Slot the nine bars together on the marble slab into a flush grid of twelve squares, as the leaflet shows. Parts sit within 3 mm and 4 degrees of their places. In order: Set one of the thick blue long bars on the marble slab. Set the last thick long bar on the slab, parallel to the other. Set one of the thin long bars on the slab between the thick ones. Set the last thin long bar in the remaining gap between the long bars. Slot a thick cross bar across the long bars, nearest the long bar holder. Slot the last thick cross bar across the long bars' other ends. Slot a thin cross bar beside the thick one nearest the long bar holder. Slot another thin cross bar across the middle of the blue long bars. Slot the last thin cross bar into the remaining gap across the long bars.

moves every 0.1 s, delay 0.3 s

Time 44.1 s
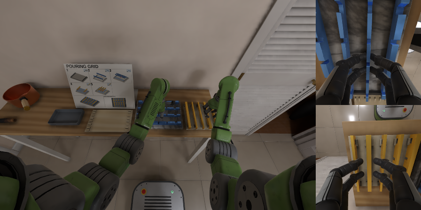C554 R588663356500600501400500500022t518481646i518519646m482519646r482481647e568626285 L506669357498600500500500400001t519508645i518491646m482491645r482508646e477624289

hold
R498503498 Lt500480489i500530483m500529483r500471484
R498507497 L499499499t500493497i500511496m500511496r500489496
R498515497499500501500 Lt500501500i500499500m500499500r500501500
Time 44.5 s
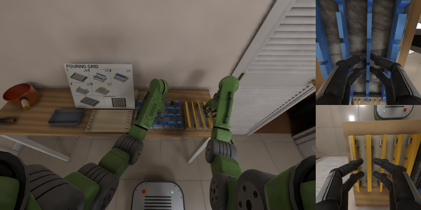C554 R588663356500600501400500500022t518481646i518519646m482519646r482481647e567626285 L506670358500600500500500400001t519508645i518491646m482491645r482508646e476625288

R499520497t500502500i500498500m500498500r500503500 L499499499t500501500
R499517498t500505500i500495500m500495500r500505500 L499498499t500501499i500499499m500499499r500501499
R499510499 L499496499t500502499i500499499m500499499r500501499
Rt500505500i500495500m500495500r500505500 L499490499t500505500i500495500m500495500r500505500
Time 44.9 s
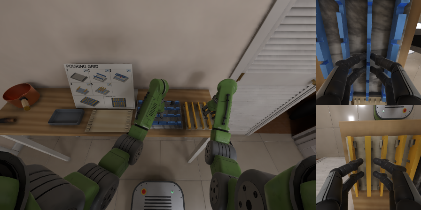C554 R587668355499600499400499500022t518481646i518519646m482519646r482481647e567628285 L506670358500600500500500400005t519510646i518489647m482489646r482510647e476625288

Rt500505500i500495500m500495500r500505500 L499485498t500506500i500494500m500494500r500507500
R499499498t500502500i500499500m500499500r500505500 L499486498t500504501m500495501
Rt500510496i500485494m500485494r500515494 L499491499t500502501r500503501
Rt500520489i500471483m500471483r500529483 L499495500
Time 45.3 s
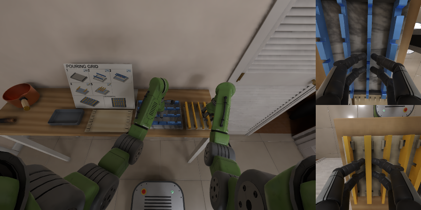C554 R587672355499600499400499500012t518486647i518514647m482514647r482486647e567630283 L506667357500600500500500400012t519514646i518486646m482486646r482513646e476624288

Rt500527483i500460473m500460473r500538473
Rt500526484i500462475m500462475r500537475
hold
Rt500525485
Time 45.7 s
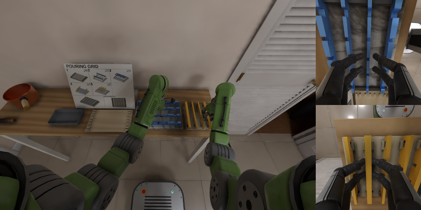C554 R587673355499600499400499500008t518489646i518513646m482513646r482489646e567631283 L506664358500600500500500400019t519517647i518483646m482483646r482518647e477623289

L499499498
R498497499
hold
hold
R499498498 L499499499
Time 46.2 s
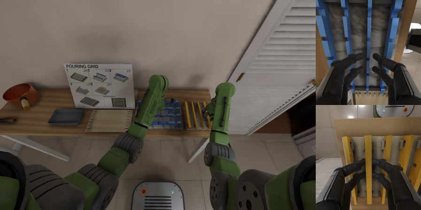C554 R587673355499600499400499500007t518489645i518513646m482512646r482489646e567631283 L506664357500600500500500400019t519517647i518482646m482483646r482518647e477623289

hold
hold
R499494499 L499496499
R498489500 L499492499
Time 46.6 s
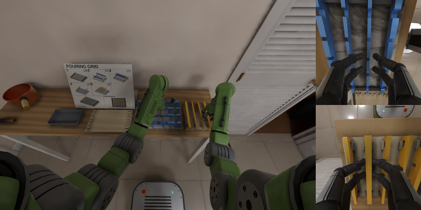C554 R587672354499600499400499500007t518489645i518513646m482512646r482489646e567631283 L506664357500600500500500400019t519517647i518482646m482483646r482518647e477623289

R496481500 L497487498
R492474499 L492485498
R479475499 L479488498
R465482500 L466495498
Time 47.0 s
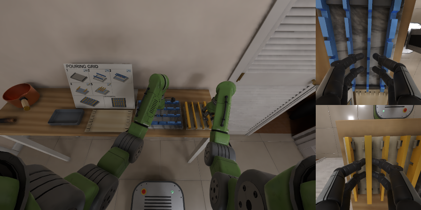C554 R587670354499600499400499500007t518489645i518513646m482512646r482489646e567630283 L506662357500600500500500400019t519517647i518482646m482483646r482518647e477622289

R454490500 L454499498
R448496501 L448499498
R447499501 L446500498
R447499501 L446500498t500503500i500497501m500497500r500503500
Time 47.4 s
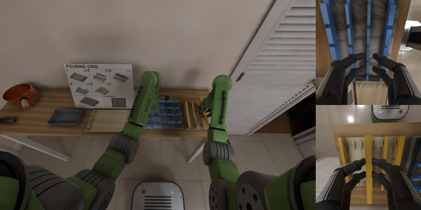C554 R576661355500600500400500500007t518489645i518513646m482512646r482489646e563625284 L496658357500600501500501400019t519517647i518482646m482483646r482518647e473621288

R447499501501500500500 L447500497t500509500i500492501m500492500r500508500
R448498501 L448499497t500514500i500487500m500487500r500513499
R448499501 L447499498t500512500i500487500m500487500r500513500
R448499501 L447500498r500509500
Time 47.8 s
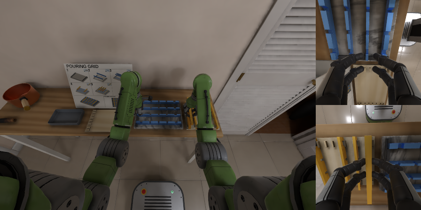C554 R554661355500600500400500500007t518489645i518513646m482512646r482489646e556623283 L473658356500600501500501400022t519519647i518481646m482481646r482519647e464622284

R447499501 L446500498t500503500
R447498501 L447500497
R448498501 L450499497
R449498500 L456499498
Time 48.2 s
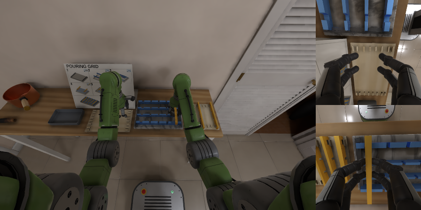C554 R531661356501600500400501500007t518489645i518513646m482512646r482489646e548622284 L450658356500600500500500400048t519532647i518468647m482468647r482532647e456621283

R449498500 L469499498
R448498501 L483498498
R449499501 L494498498
R451499501 L499499499
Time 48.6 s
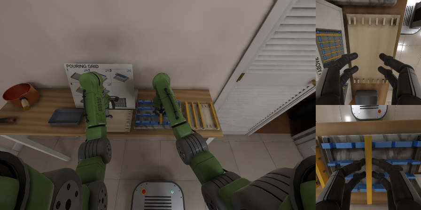C554 R508661357501600500400501500007t518489645i518513646m482512646r482489646e538618287 L430658355500600500500500400049t519533647i518467647m482467647r482533647e448620283

R459499500
R470500500
R484501500
R495500499
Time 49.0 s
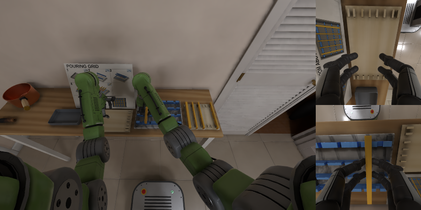C554 R486661357501600500400501500007t518489645i518513646m482512646r482489646e527613292 L426658355500600500500500400050t519533647i518467647m482467647r482533647e447620284

R501499499
R502498499501500501500
hold
hold
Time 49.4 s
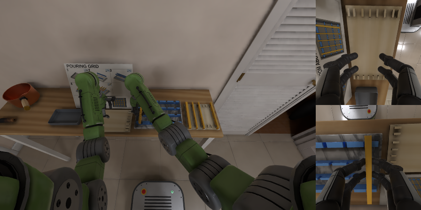C554 R479662357501600500400501500007t518489645i518513646m482512646r482489646e522610294 L427658355500600500500500400050t519533647i518467647m482467647r482533647e447620284

hold
hold
R502499499 L502499499
R503500499 L503498499
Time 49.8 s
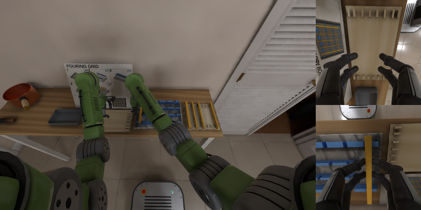C554 R479661358500600500400500500007t518489645i518513646m482512646r482489646e522611294 L427658355500600500500500400050t519533647i518467647m482467647r482533647e447620284

L503498499
L502499498
hold
hold
R502500499500500501500
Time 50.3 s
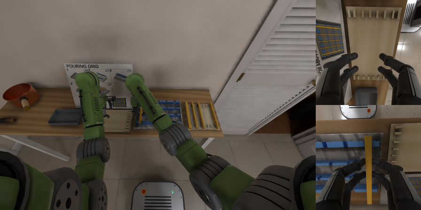C554 R480662358500600500400500500007t518489645i518513646m482512646r482489646e523611294 L427658355500600500500500400050t519533647i518467647m482467647r482533647e447620284

R503503499
R503508499500500501500
R502510499t500524486i500462475m500462475
R501510498
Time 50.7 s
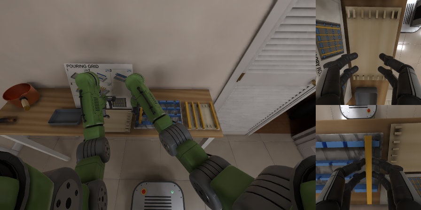C554 R480662358499600500400499500007t518489645i518513646m482512646r482489646e523611294 L427658355500600500500500400050t519533647i518467647m482467647r482533647e447620284

R501507499
R501507499
R501507499
R501505498
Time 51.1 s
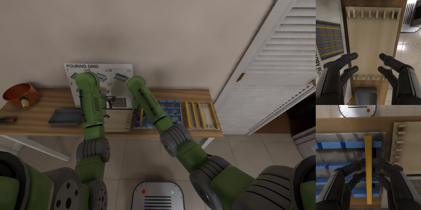C554 R480666358499600500400499500007t518489645i518512646m482512646r482489646e523613293 L427658355500600500500500400050t519533647i518467647m482467647r482533647e447620284

R501502498
hold
hold
Rt500513494i500479490m500479490r500520490
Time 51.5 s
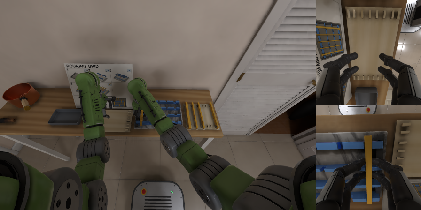C554 R480670358499600500400499500007t518489645i518512646m482512646r482489646e524614293 L427658355500600500500500400050t519533647i518467647m482467647r482533647e447620284

Rt500499500i500499500m500499500r500501500
R501499499i500501500m500501500r500499500
Rt500499500i500501500m500501500r500499500
R502496499t500499500i500501500m500501500r500499500
R502492499t500498500i500502500m500502500r500498500
R503487499t500497499i500503499m500503499r500497499
R508483498m500503499
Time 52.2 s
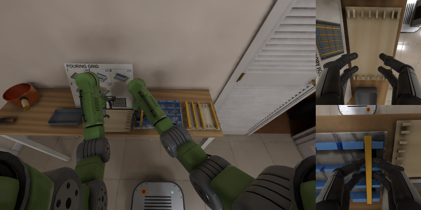C554 R480670358499600500400499500012t518487646i518515646m482515646r482487647e524614293 L427658355500600500500500400050t519533647i518467647m482467647r482533647e447620284

R522487497t500498500i500502500m500502500r500497500
R536495497t500498501
R547499497r500498501
R552499497
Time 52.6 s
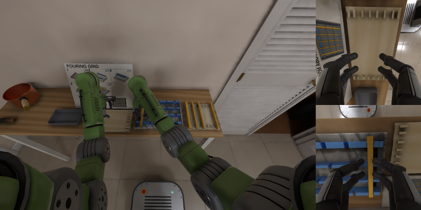C554 R483664358498600501400498500018t518484645i518517646m482518646r482484646e525613293 L427658355500600500500500400050t519533647i518467647m482467647r482533647e447620284

R555500497t500499500
R555500497i500501500m500501500r500499500
R554500496
R554500496e521508492
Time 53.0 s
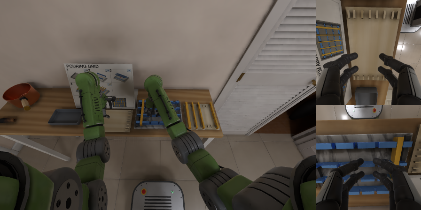C554 R503663357498600501400498500020t518482646i518518646m482518646r482482647e534617288 L427658355500600500500500400050t519533647i518467647m482467647r482533647e447620284

R554500496499500498500e520507494
R554499497e518505495
R554499497e518504495
R552501497e518504496
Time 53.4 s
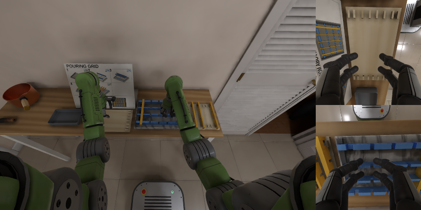C554 R526663356498600501400498500022t518481646i518519646m482519646r482481647e545621284 L427658355500600500500500400050t519533647i518467647m482467647r482533647e447620284

R544503497e514504497
R534504497e511505499 Le500499501
R519504498
R507504499
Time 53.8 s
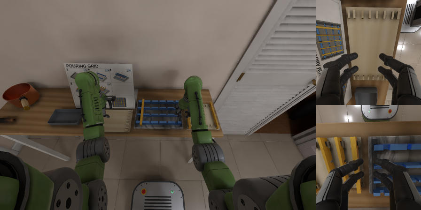C554 R546663355499600500400499500022t518481646i518519646m482519646r482481647e553623281 L427657355500600500500500400050t519533647i518467647m482467647r482533647e446620284

hold
R500500499
hold
hold
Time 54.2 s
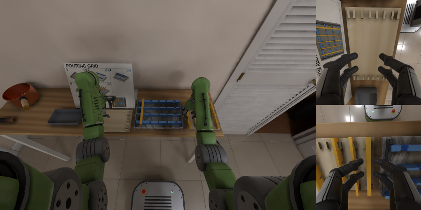C554 R556665355499600500400499500022t518481646i518519646m482519646r482481647e556624281 L427657355500600500500500400050t519533647i518467647m482467647r482533647e446619284

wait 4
R499502499
R499505500
R500510500
R501513500501500499500t500502500i500498500m500498500r500503500
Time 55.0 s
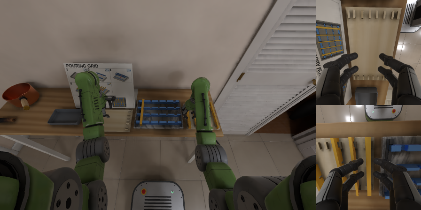C554 R555665355500600500400500500022t518481646i518519646m482519646r482481647e556624281 L427657355500600500500500400050t519533647i518467647m482467647r482533647e446619284

R500512499t500504500i500496500m500496500r500505500
R500507499m500496500
R500503499t500504500i500496500m500496500r500505500
Rt500504500i500496500m500496500r500505500
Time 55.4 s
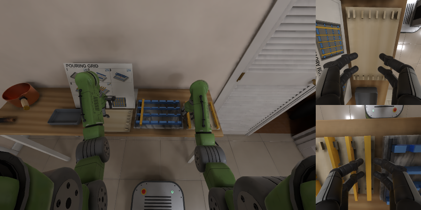C554 R555670355501600500400501500020t518482646i518519646m482519646r482482647e556626280 L427657355500600500500500400050t519533647i518467647m482467647r482533647e446619284

Ri500496500m500496500r500501500
Rt500499500i500501500m500495500
Rt500509496i500486494m500486494r500516493
Rt500520490i500472485m500472485r500531483
R501499499t500528484i500462476m500463475r500541473
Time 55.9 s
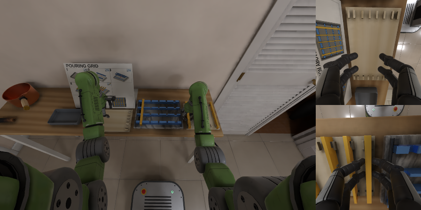C554 R555672355501600500400501500012t518486646i518514647m482513647r482486647e556627280 L427657355500600500500500400050t519533647i518467647m482467647r482533647e446619284

R501496499r500539474
R500492499
R499484499r500538475
R496477499
R487475501
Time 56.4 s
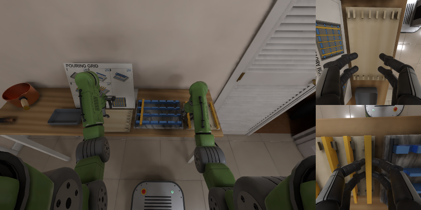C554 R555671355501600500400501500007t518489645i518512645m482512646r482489646e556627280 L427657355500600500500500400050t519533647i518467647m482467647r482533647e446619284

R476480502
R465488504
R460495504
R465499504501501501500
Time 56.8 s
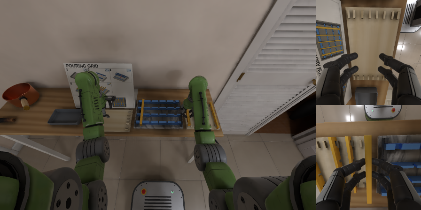C554 R551662356501600501400501500007t518489645i518512645m482512646r482489646e555623281 L427657355500600500500500400050t519533647i518467647m482467647r482533647e446619284

R475501502
R488501500
R497500499
R500500499
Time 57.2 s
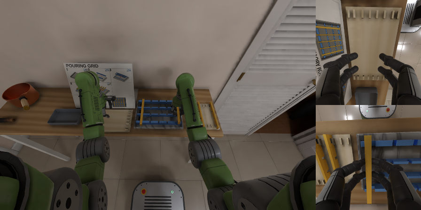C554 R536661357500600501400500501007t518489645i518512645m482512646r482489646e550620284 L427657355500600500500500400050t519533647i518467647m482467647r482533647e447619284

hold
hold
R501501499500499500500
R502503499
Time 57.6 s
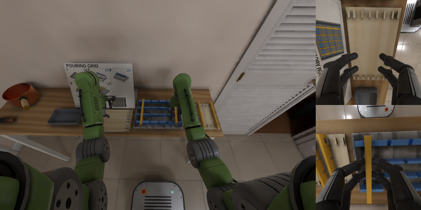C554 R534661358500600501400500501007t518489645i518512645m482512646r482489646e548620284 L427657355500600500500500400050t519533647i518467647m482467647r482533647e446619284

R502506499500499500500
R502508499
R501509498
R501508498t500525486m500463475
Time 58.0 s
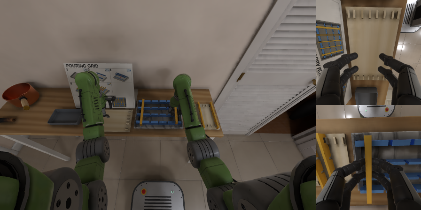C554 R534663358500600501400500500007t518489645i518512645m482512646r482489646e548620284 L427657355500600500500500400050t519533647i518467647m482467647r482533647e447619284

R500507499
R500507499
R500505499
R501502499
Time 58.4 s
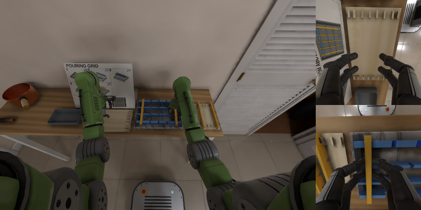C554 R534667358500600500400500500007t518489645i518512645m482512646r482489646e549622283 L427657355500600500500500400050t519533647i518467647m482467647r482533647e446619284

R501500499
hold
hold
Rt500513494i500480491m500479490r500521490
R501499499t500501500i500499500m500499500r500501500
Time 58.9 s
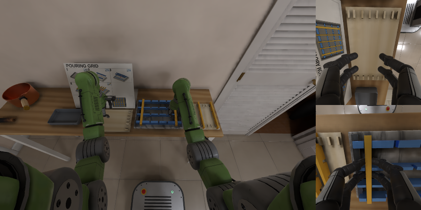C554 R534669358500600501400500500007t518489645i518512645m482512646r482489646e549624283 L427657355500600500500500400050t519533647i518467647m482467647r482533647e447619284

Rt500499500i500501500m500501500r500499500
Rt500499500i500501500m500501500r500499500
R500498499t500498499i500501499m500501499r500499499
R500495499t500498499i500502499m500502499r500498499
R501489499t500497500i500503500m500503500r500497500
R503485498t500498500i500502500m500502500
R511487497t500498501m500502501r500497501
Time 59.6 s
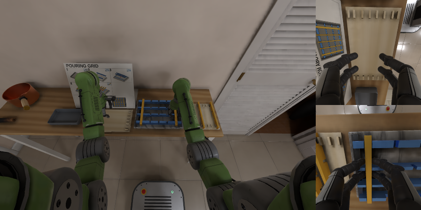C554 R534669358500600501400500500013t518486646i518515646m482515647r482486647e549623283 L427657355500600500500500400050t519533647i518467647m482467647r482533647e447619284

R521492497t500498501i500501501m500502500r500497500
R534496496t500498501i500501501
R544499496i500501501m500501500
R549500495499500500500i500501500
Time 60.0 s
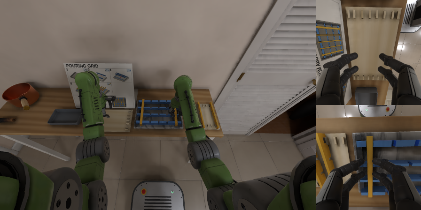C554 R536664357500600501400500500018t518484645i518517646m482517646r482483647e549621283 L427657355500600500500500400050t519533647i518467647m482467647r482533647e447619284

R547500495t500499500
R539503495
R528505496
R515504498
